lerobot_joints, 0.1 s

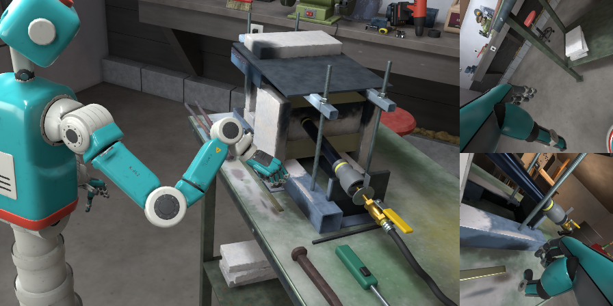R joints 3 47 41 110 6 -99 61, 255 -484 940, 23 -20 -95, 0 -98 21, 12, tips 11 15 72, 11 45 73, 4 29 49, -6 26 43, -14 26 40. L joints 2 15 -62 121 -30 -89 60, 207 -7 750, 0 0 -100, -100 0 0, 63, tips 10 8 81, 14 -69 82, 3 -70 83, -8 -70 80, -19 -69 68. Torso joints 323. Camera -620 -773 1516, 80 37 -48, 44 -90 5
{"right_j1.pos": 2.6, "right_j2.pos": 47.2, "right_j3.pos": 40.7, "right_j4.pos": 110.3, "right_j5.pos": 6.0, "right_j6.pos": -98.6, "right_j7.pos": 61.2, "right_grip.pos": 20, "right_thumb_x.pos": 10.8, "right_thumb_y.pos": 14.7, "right_thumb_z.pos": 71.9, "right_index_x.pos": 11.1, "right_index_y.pos": 45.3, "right_index_z.pos": 72.7, "right_middle_x.pos": 3.6, "right_middle_y.pos": 28.6, "right_middle_z.pos": 49.1, "right_ring_x.pos": -6.4, "right_ring_y.pos": 26.2, "right_ring_z.pos": 43.3, "right_little_x.pos": -14.0, "right_little_y.pos": 25.9, "right_little_z.pos": 39.6, "left_j1.pos": 1.6, "left_j2.pos": 14.6, "left_j3.pos": -62.5, "left_j4.pos": 121.4, "left_j5.pos": -29.7, "left_j6.pos": -88.7, "left_j7.pos": 59.8, "left_grip.pos": 100, "left_thumb_x.pos": 9.9, "left_thumb_y.pos": 7.6, "left_thumb_z.pos": 81.3, "left_index_x.pos": 13.9, "left_index_y.pos": -69.4, "left_index_z.pos": 82.1, "left_middle_x.pos": 2.7, "left_middle_y.pos": -69.7, "left_middle_z.pos": 82.7, "left_ring_x.pos": -8.3, "left_ring_y.pos": -70.2, "left_ring_z.pos": 80.2, "left_little_x.pos": -18.6, "left_little_y.pos": -68.7, "left_little_z.pos": 67.6, "t1.pos": 323.1}

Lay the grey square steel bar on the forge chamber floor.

{"right_j1.pos": 4.3, "right_j2.pos": 48.5, "right_j3.pos": 45.2, "right_j4.pos": 101.4, "right_j5.pos": 4.4, "right_j6.pos": -96.3, "right_j7.pos": 62.2, "right_grip.pos": 21, "right_thumb_x.pos": 11.0, "right_thumb_y.pos": 14.9, "right_thumb_z.pos": 71.9, "right_index_x.pos": 10.8, "right_index_y.pos": 46.7, "right_index_z.pos": 73.0, "right_middle_x.pos": 3.6, "right_middle_y.pos": 28.7, "right_middle_z.pos": 49.2, "right_ring_x.pos": -6.5, "right_ring_y.pos": 26.2, "right_ring_z.pos": 43.0, "right_little_x.pos": -13.8, "right_little_y.pos": 25.3, "right_little_z.pos": 39.4, "left_j1.pos": 1.6, "left_j2.pos": 14.6, "left_j3.pos": -62.5, "left_j4.pos": 121.4, "left_j5.pos": -29.7, "left_j6.pos": -88.7, "left_j7.pos": 59.8, "left_grip.pos": 100, "left_thumb_x.pos": 9.9, "left_thumb_y.pos": 7.6, "left_thumb_z.pos": 81.3, "left_index_x.pos": 13.9, "left_index_y.pos": -69.4, "left_index_z.pos": 82.1, "left_middle_x.pos": 2.7, "left_middle_y.pos": -69.7, "left_middle_z.pos": 82.7, "left_ring_x.pos": -8.3, "left_ring_y.pos": -70.2, "left_ring_z.pos": 80.2, "left_little_x.pos": -18.6, "left_little_y.pos": -68.7, "left_little_z.pos": 67.6, "t1.pos": 323.1}
